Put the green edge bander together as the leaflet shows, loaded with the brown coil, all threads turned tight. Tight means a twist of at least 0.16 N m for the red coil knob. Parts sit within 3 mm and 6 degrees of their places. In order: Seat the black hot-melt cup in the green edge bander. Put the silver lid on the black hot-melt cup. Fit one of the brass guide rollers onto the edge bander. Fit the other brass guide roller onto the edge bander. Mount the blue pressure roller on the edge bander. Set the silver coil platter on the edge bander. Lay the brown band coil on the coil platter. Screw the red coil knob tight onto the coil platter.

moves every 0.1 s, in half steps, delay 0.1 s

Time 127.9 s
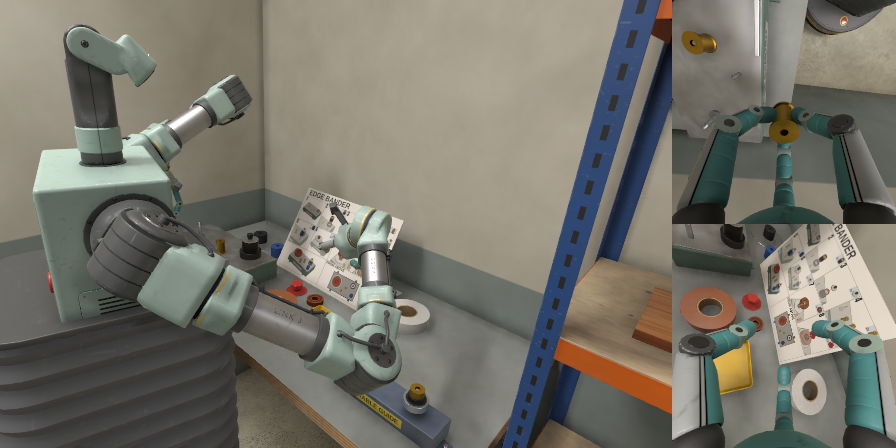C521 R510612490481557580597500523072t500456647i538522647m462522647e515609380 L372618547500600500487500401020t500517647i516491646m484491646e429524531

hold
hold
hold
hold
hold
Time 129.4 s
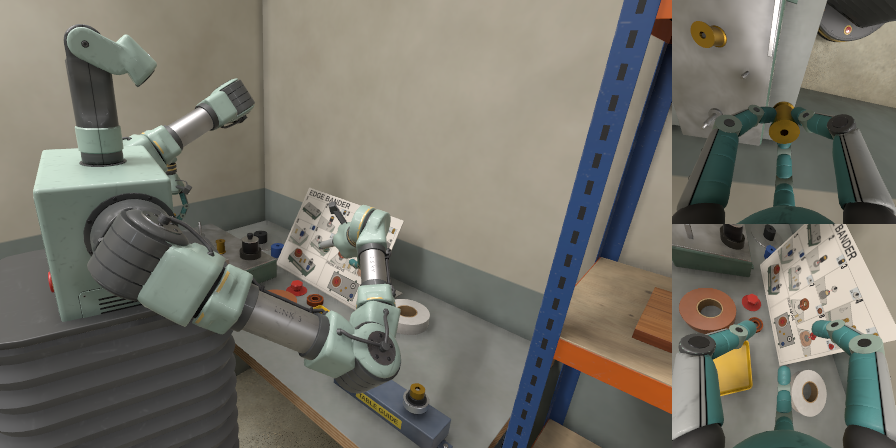C521 R509612491481557580597500523072t500456647i538522647m462522647e515609381 L377622552500600499502499400020t500518647i516491646m484491646e432527530

L553534536498458499500
L553534536498458499500
L548534533500462500500
L539534528500468500500
L531538522500474500500
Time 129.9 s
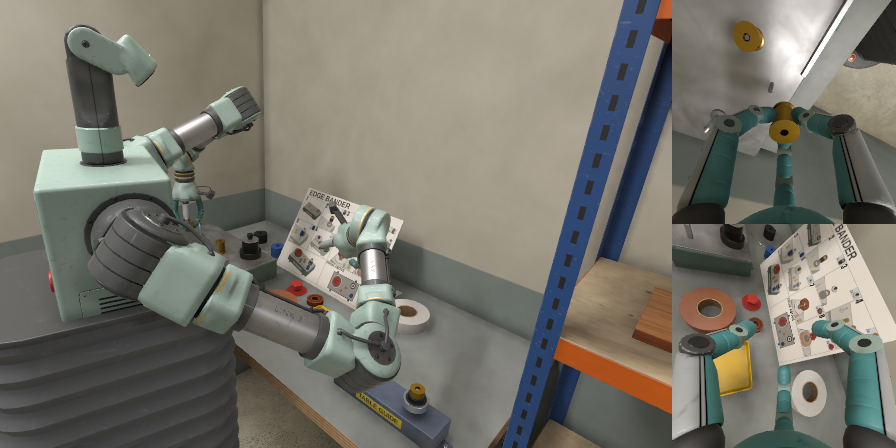C521 R509612491481557580597500523072t500456647i538522647m462522647e515609381 L387630560500600498529498404020t500518647i516491646m484492646e436532530

L524534515501482498500
L516528509501488498500
L507514504
L503504499
L499498497500498500500
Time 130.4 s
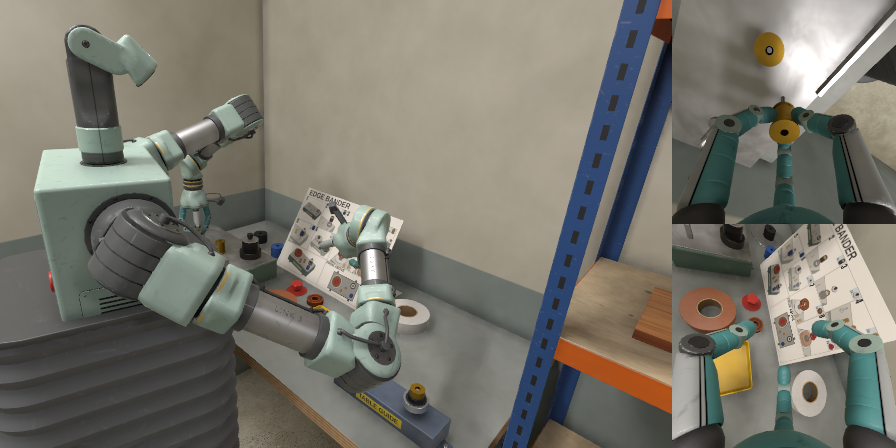C521 R509612491481557580597500523072t500456647i538522647m462522647e515609381 L391636562501600498538498407020t500518647i516491646m484492646e436536531

hold
hold
Li483515489
hold
L499498497
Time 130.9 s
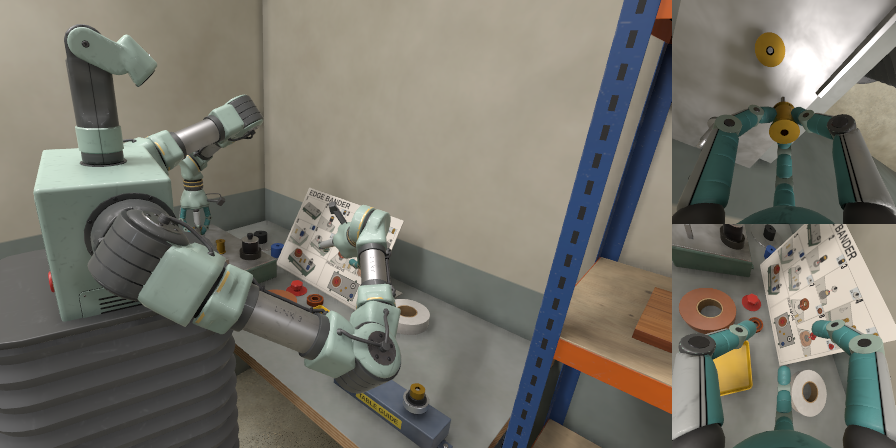C521 R509612491481557580597500523072t500456647i538522647m462522647e515609381 L391636562501600498538498408020t500518647i516491646m484492646e436536531

L499502497
L499506497
L499508497
L499510497
L499510497
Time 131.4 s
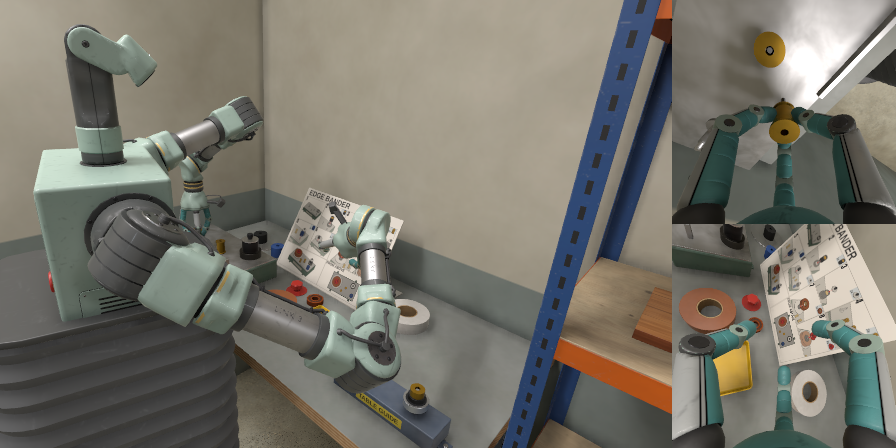C521 R509612491481557580597500523072t500456647i538522647m462522647e515609381 L391638562501600498538498408020t500518647i516491646m484492646e436537532

L499512497
L499510497
L499510497
L499510497
L499510497
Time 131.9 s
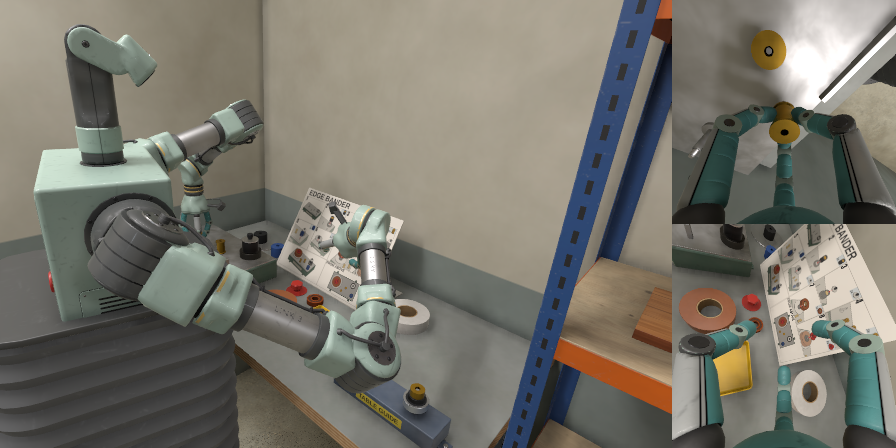C521 R509612491481557580597500523072t500456647i538522647m462522647e515609381 L391641562501600498538498408020t500518647i516491646m484492646e436540532

L499512497t500482491m516514490
L499510497
L499512497
L499510497
L497510496
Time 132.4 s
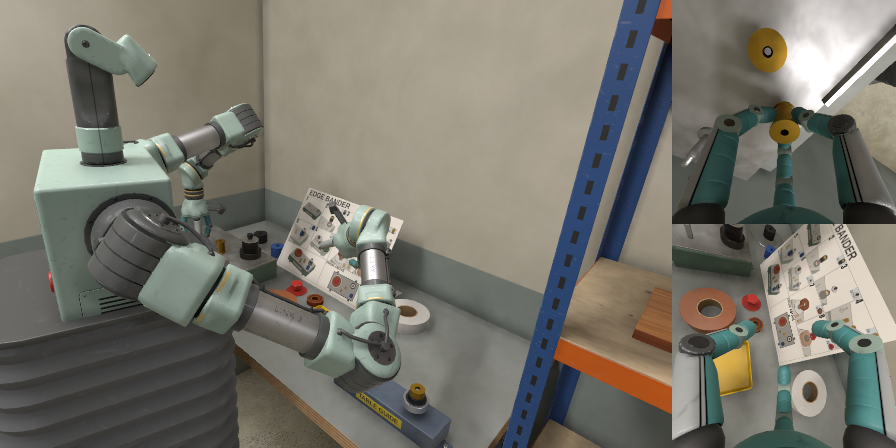C521 R509612491481557580597500523072t500456647i538522647m462522647e515609381 L391645563501600498538498408020t500518647i516491646m484492646e436542533

L497510496
L499510497
L499512497
L499508497
hold
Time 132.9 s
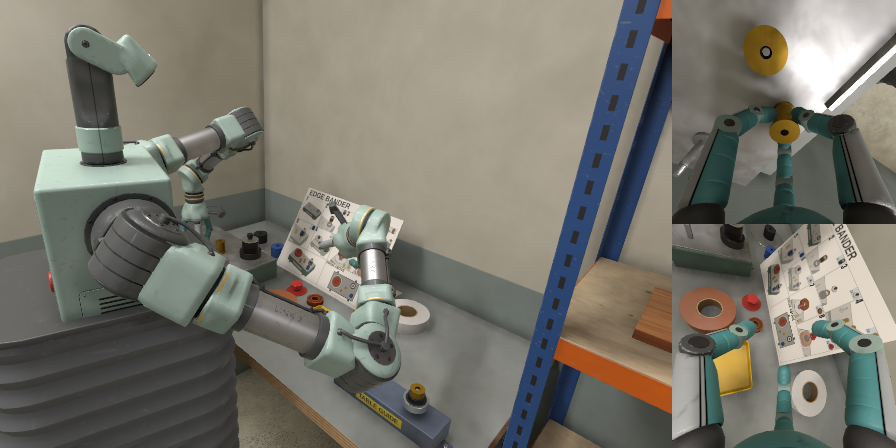C521 R509612491481557580597500523072t500456647i538522647m462522647e515609381 L391648563501600498538498408020t500518647i516491646m484492646e436545534

hold
L499500497t500486493i487511492m512511492
Lt500495498i495504498m504504498
Lt500501500i501500500m499500500
Lt500502500i502499500m498499500
Lt500503500i503499500m497499500
Lt500504500i503498500m497498500
Lt500512500i510494500m490494500
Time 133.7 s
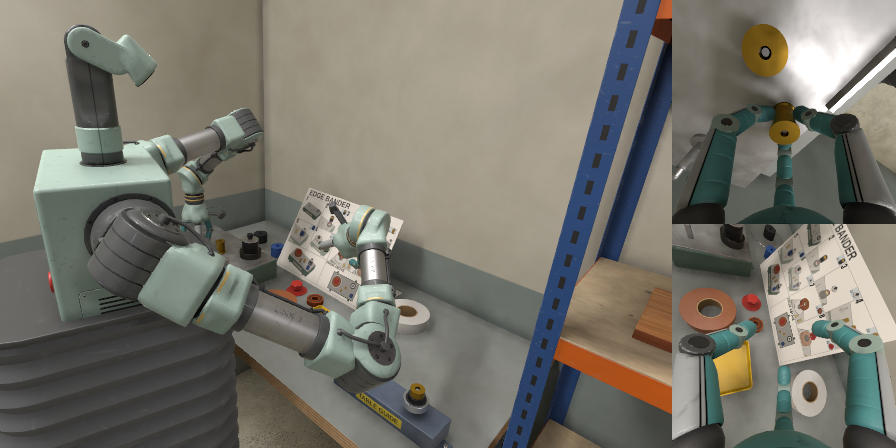C521 R509612491481557580597500523072t500456647i538522647m462522647e515609381 L391648563501600498538498408027t500522647i519490647m481490646e436545534

hold
hold
Li503498500m497498500
L499494497
L499484497m500499500
L499470497
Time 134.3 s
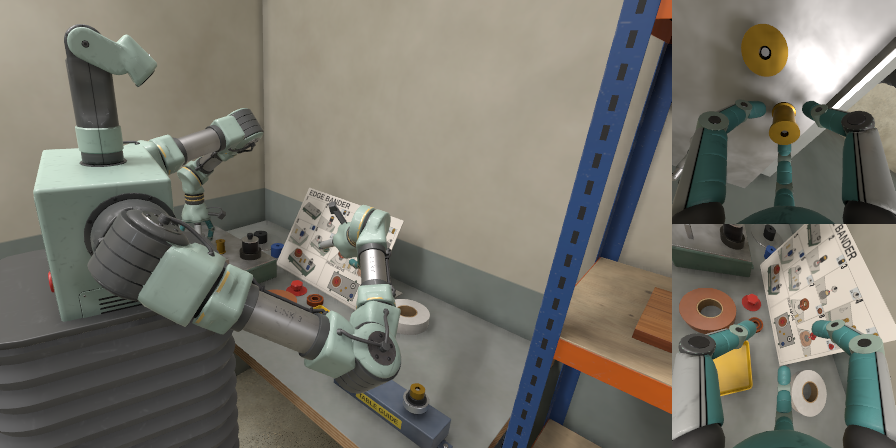C521 R509612491481557580597500523072t500456647i538522647m462522647e515609381 L391648563501600498538498408048t500532647i528484647m472485646e436545534

L499450497t500499500
L502434496
L513420505498490499500
L529420514498480499500
L544440524496466498500
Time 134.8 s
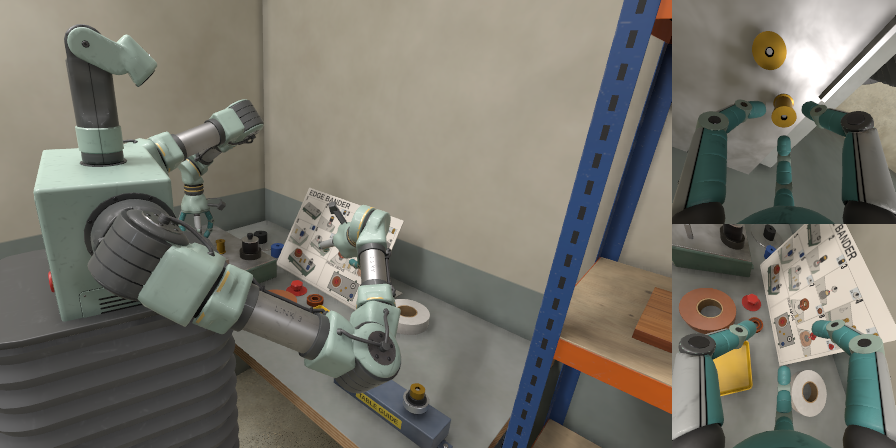C521 R509612491481557580597500523072t500456647i538522647m462522647e515609381 L392637563501600497541497409048t500532647i528484647m472484646e437535530

L556466531496458498500
L563488535496452498500
L565498536496452498500
L565500536497450496500
L566502534497450496500
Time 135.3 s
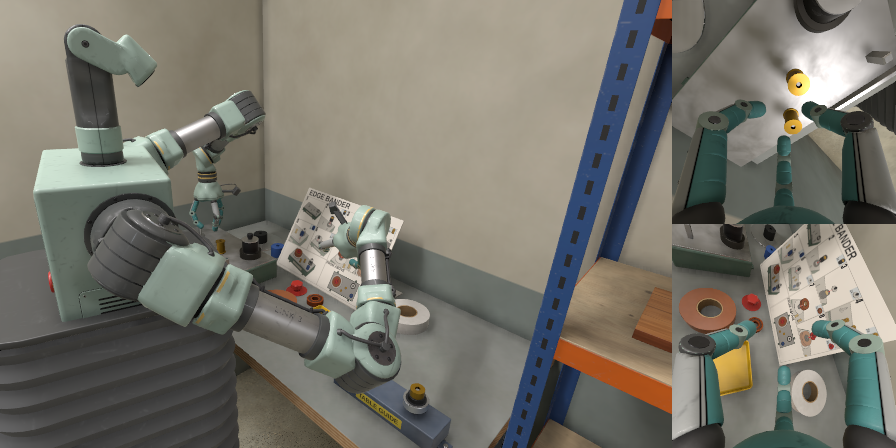C521 R509612491481557580597500523072t500456647i538522647m462522647e515609381 L404631570503600496566495425048t500532647i528484647m472484646e439533527

L566504534497450496500
L565508536497450496500
L565512536498452495500e501518507
L565518536498452495500e500522509
L565522536498450495500
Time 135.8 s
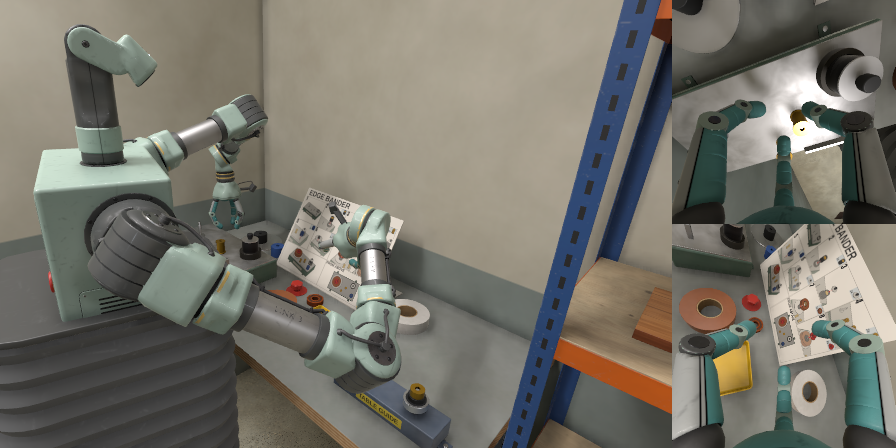C521 R509612491481557580597500523072t500456647i538522647m462522647e515609381 L418633578507600495587491452048t500532647i528484647m472484646e440536528

L566524534498450495500
L566524534500450496500
L566522534500450496500
L566524534500450496500
L566524534501452494500
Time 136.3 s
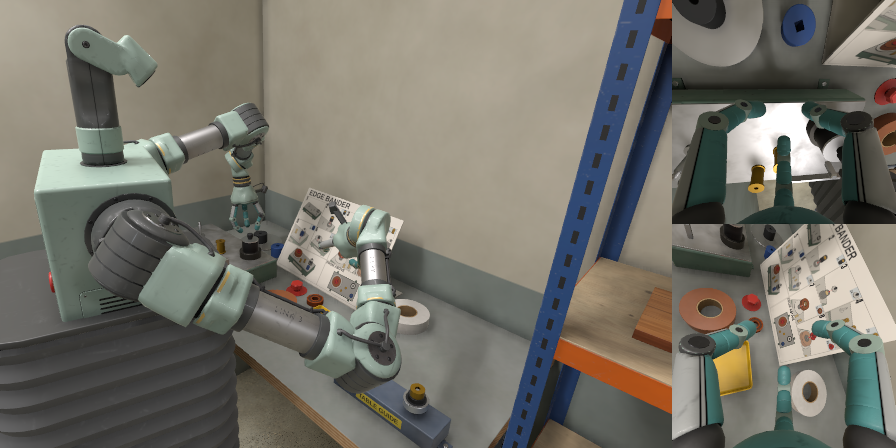C521 R509612491481557580597500523072t500456647i538522647m462522647e515609381 L432639586511599498598488486048t500532647i528484647m472484646e441543530

L563528535501452494500
L563532535501452494500
L562538532501452494500
L559542530502456496500
L550544525502462496500e506570501
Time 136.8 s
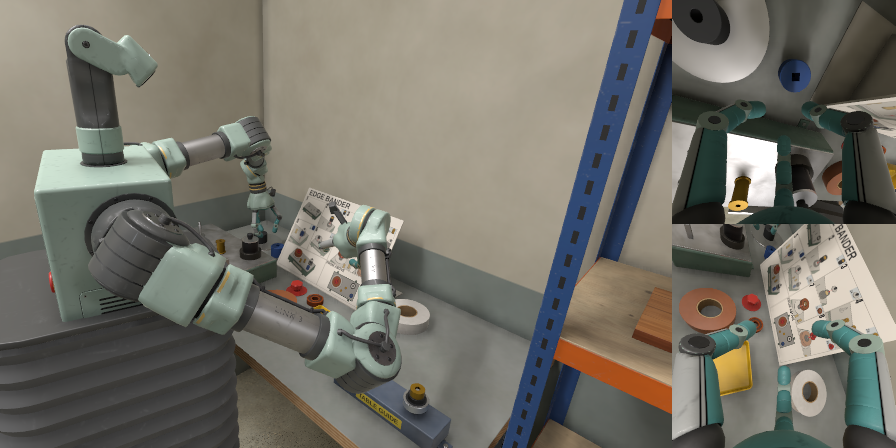C521 R509612491481557580597500523072t500456647i538522647m462522647e515609381 L445646593515599502597485519048t500532647i528484647m472484646e442553531

L540546519502470496500
L527540513502478496500
L518532508501486498500
L510518503501492498500
hold
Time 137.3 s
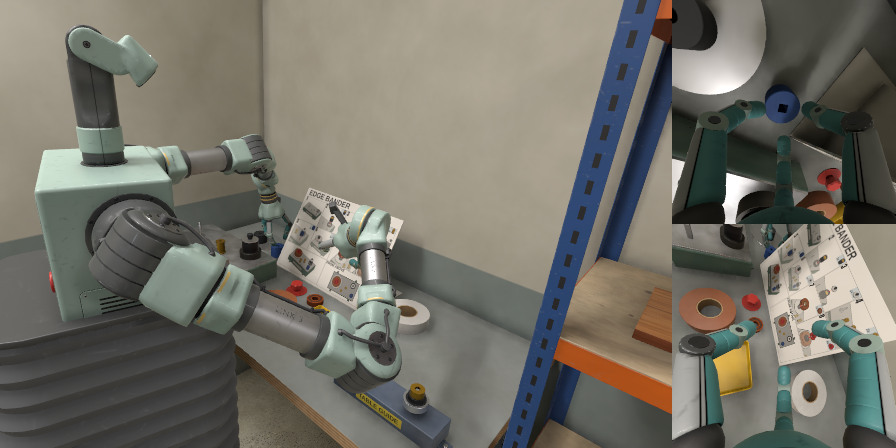C521 R509612491481557580597500523072t500456647i538522647m462522647e515609381 L452655597516599506591483537048t500532647i528484647m472484646e442563532

hold
hold
hold
Lt500508500i507496500m493496500
Lt500511500i509495500m491495500
hold
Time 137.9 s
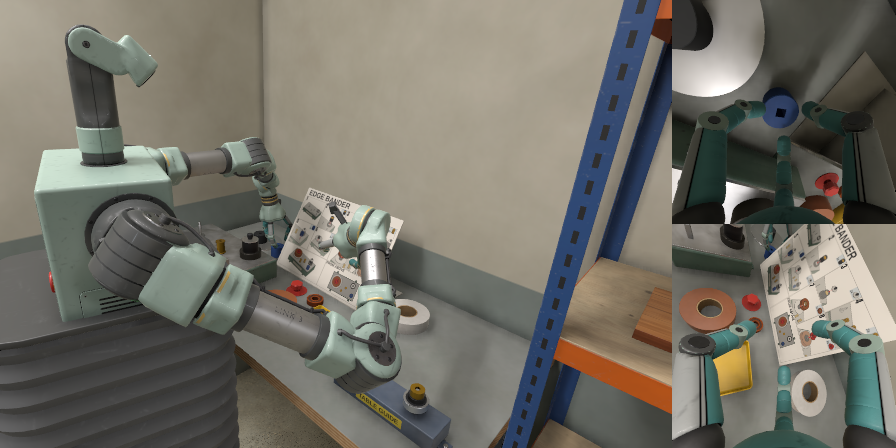C521 R509612491481557580597500523072t500456647i538522647m462522647e515609381 L453656598516599506591483537055t500536647i531482647m469482647e442564532

Li504498500
hold
hold
L499500497
L499506497
L496514498502498501500
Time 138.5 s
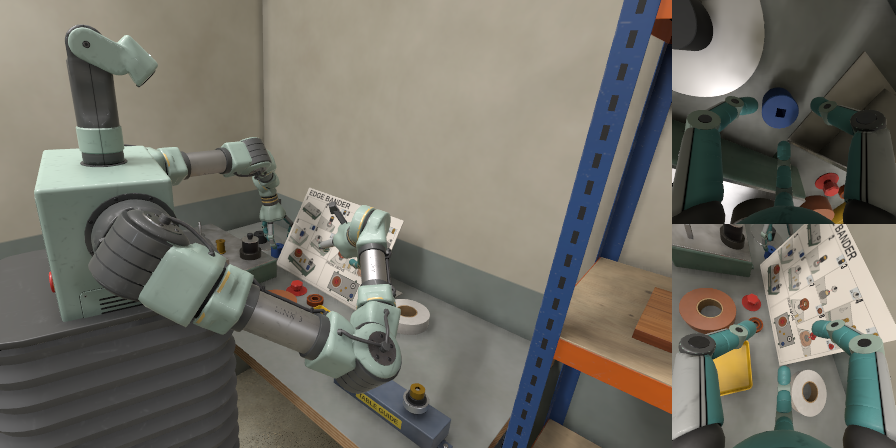C521 R509612491481557580597500523072t500456647i538522647m462522647e515609381 L453656598516599506591483537068t500542647i536479647m464479647e442564532

L496524498
L496530498
L498532499e494546503
L498528499e495546502
L498522499
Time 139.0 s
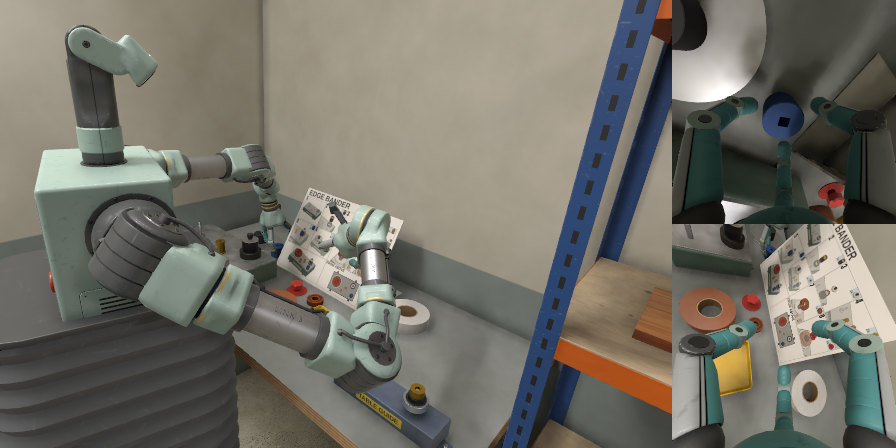C521 R509612491481557580597500523072t500456647i538522647m462522647e515608381 L452663598515599507591483538068t500542647i536479647m464479647e441570532

L499514497501500498500
hold
L497500496
hold
hold
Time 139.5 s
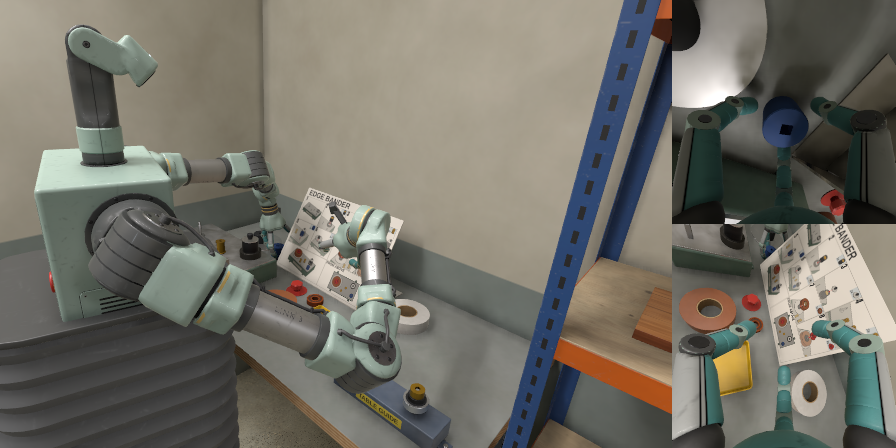C521 R509612491481557580597500523072t500456647i538522647m462522647e515609381 L453665598516598507591483538068t500542647i536479647m464479647e441573532

Lt500491500i492504500m507504500
Lt500487500i489506500m510506500
Lt500487500i489506500m510506500
Lt500494500i491505500m510506500
Lt500500499i499500500m504502500
Lt500490497i490506496m509505497
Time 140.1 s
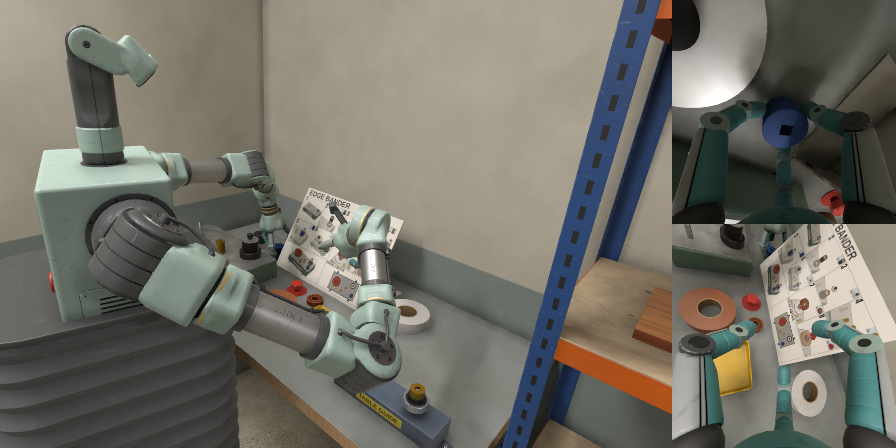C521 R509612491481557580597500523072t500456647i538522647m462522647e515609381 L453665598516598507591483538047t500531648i527484648m473484647e441573532

Lt500481493i480512490m519511491
Lt500475489i472516484m527515485
L497490496t500477490
L497478496m526516486
L497458496i473516486
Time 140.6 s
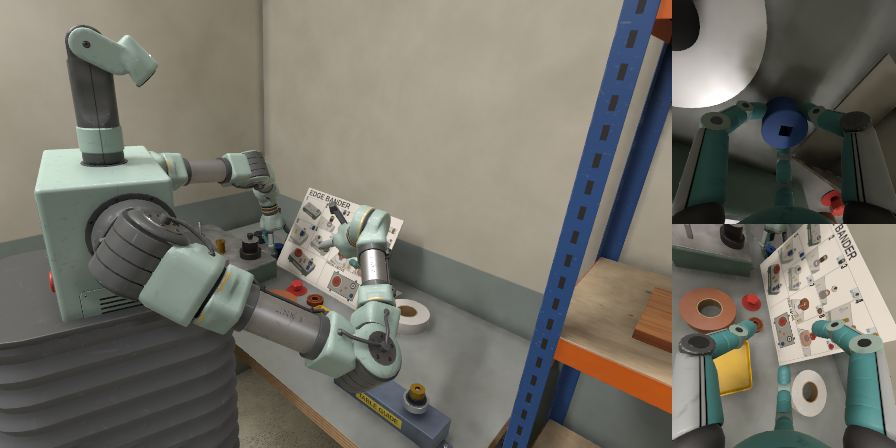C521 R509612491481557580597500523072t500456647i538522647m462522647e515609381 L452665598516598507591483538043t500529646i526485646m474484646e441572532

L499438497
L498416492500504500500
L493400484500510500500
L488384473500520500500
L482376463500530500500e515398472
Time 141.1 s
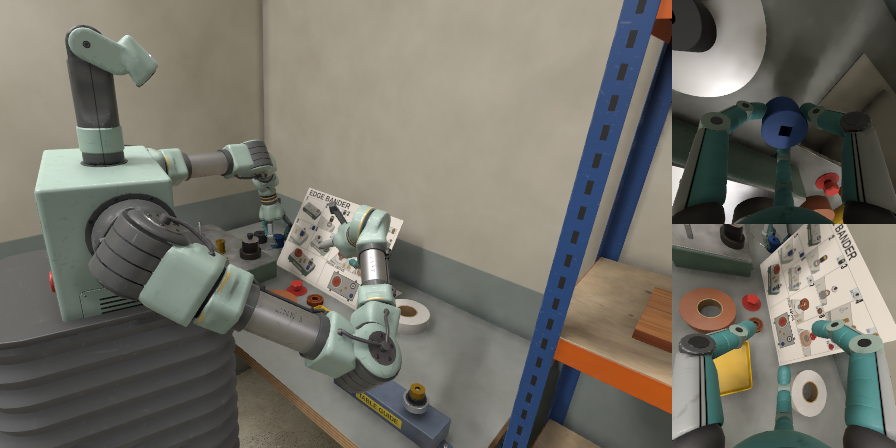C521 R509612491481557580597500523072t500456647i538522647m462522647e515609381 L452651597516598506592482535043t500529646i526485646m474484646e445559529

L477382451500538500500
L474400447500544500500
L472424443499548502500
L473444442499548502500
L472456443499548502500
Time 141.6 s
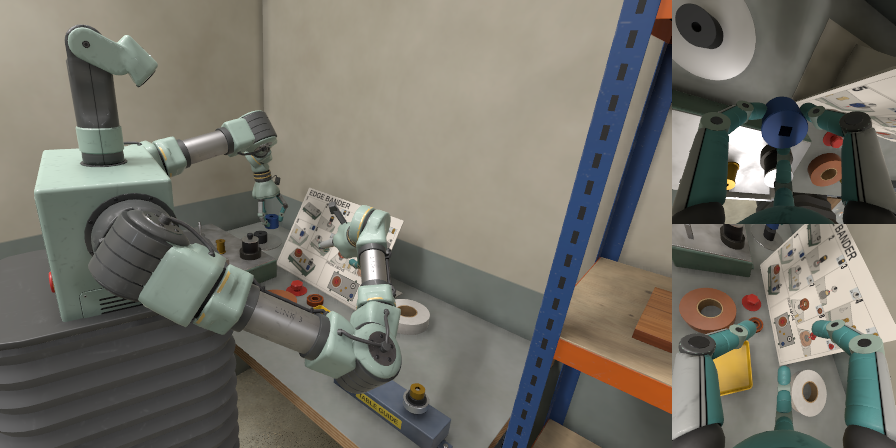C521 R509612491481557580597500523072t500456647i538522647m462522647e515609381 L447630588517598502598482508043t500529646i526485646m474484646e447541522

L472462443500548500500
L472462443500550500500
L471462441500550500500
L473462442500550500500
L473464442500548500500
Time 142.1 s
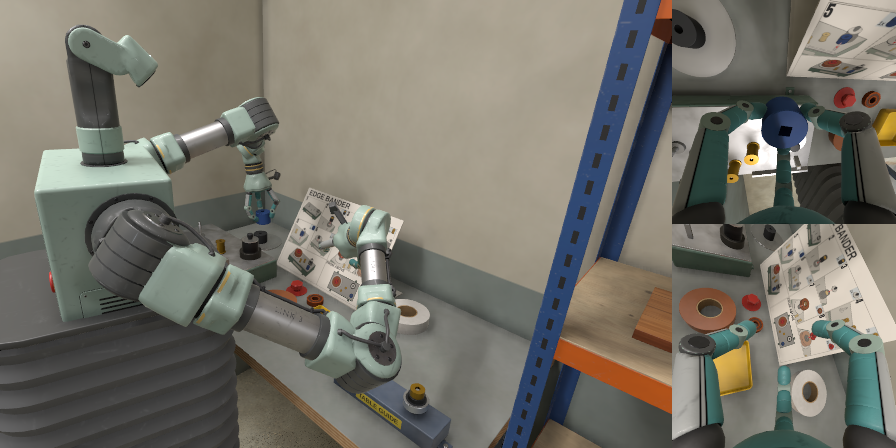C521 R509612491481557580597500523072t500456647i538522647m462522647e515609381 L442623576517598496595483474043t500529646i526485646m474484646e449534516

L472468443500548500500
L472474443499548502500e507476474
L472480443499550502500
L472486443499550502500
L472492443500550500500
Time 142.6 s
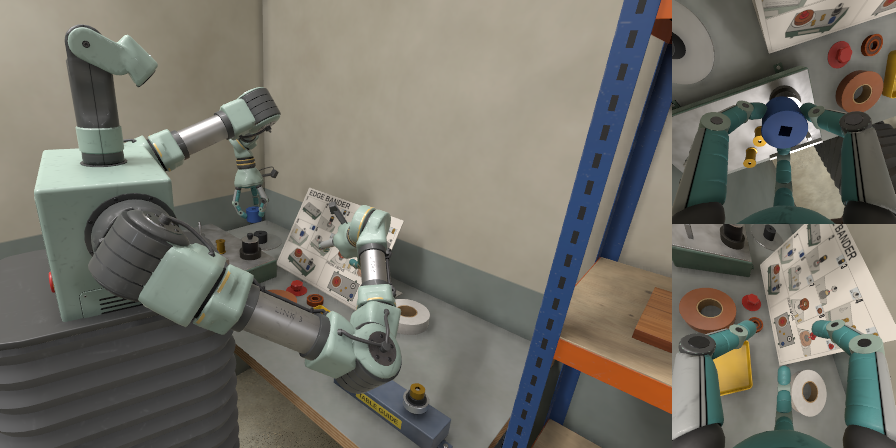C521 R509612491481557580597500523072t500456647i538522647m462522647e515608381 L436618565514599491580483443043t500529646i526485646m474484646e451528510

L472496443500548500500t500478491i474517485m526517485
L472500443500548500500
L473506442499548502500
L472514443499548502500
L472524443499548502500
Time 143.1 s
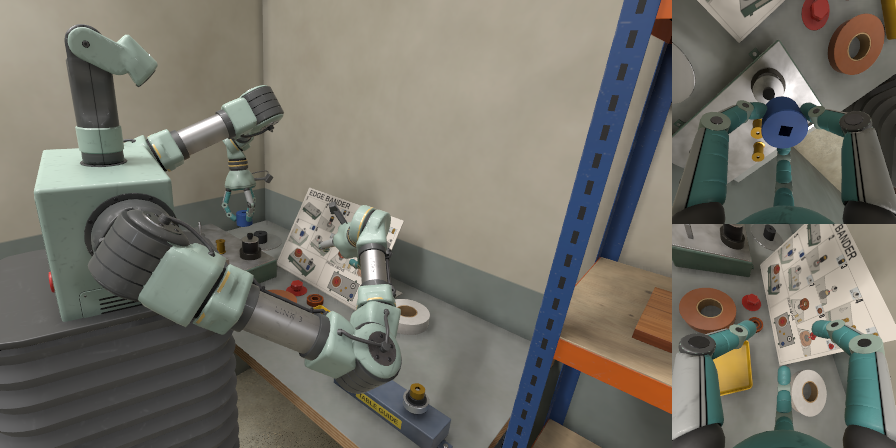C521 R509612491481557580597500523072t500456647i538522647m462522647e515609381 L431618553510599486556483419043t500529646i526485646m474485646e455529505

L472534443500550500500
L472540443500550500500
L472544443498548499500
L474542447499546502500
L476544453499540502500
